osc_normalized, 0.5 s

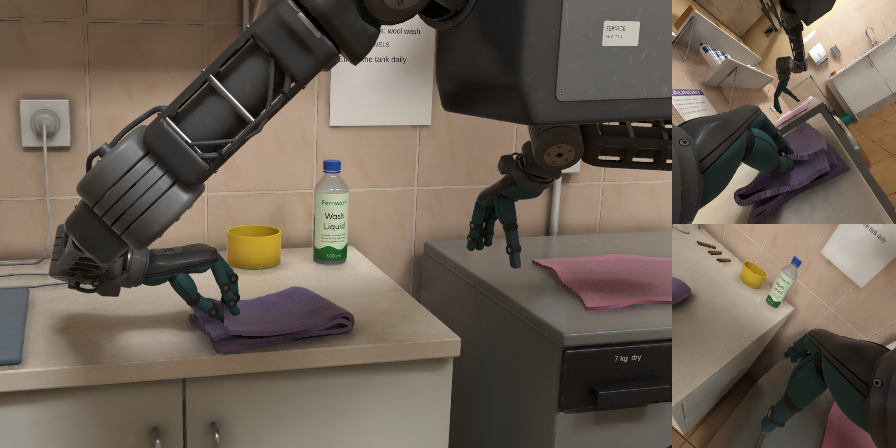R 346 -189 97, 1 0 -100, 100 -9 1, 95, tips 15 -8 124, 21 102 125, 4 102 125, -12 103 121. L 424 233 40, -9 -60 -79, 11 79 -61, 1, tips 15 -36 126, 22 -52 126, 4 -51 127, -12 -50 122. Base. Camera -762 771 463, 83 -50 -22, -51 -86 3

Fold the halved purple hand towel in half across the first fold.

[0.000, 0.000, 0.000, 0.000, 0.000, 0.000, -0.99, 0.000, 0.000, 0.000, 0.000, 0.000, 0.000, 0.000, 0.000, 0.000, 0.000, 0.000, 0.000, 0.000, 0.000, 0.000, 0.000, 0.000, 0.000, 0.99, 0.038, -0.246, -0.152, -0.024, 0.153, -0.088, 0.005, 0.062, -0.046, 0.000, 0.000, 0.000, 0.000, 0.000, 0.000]
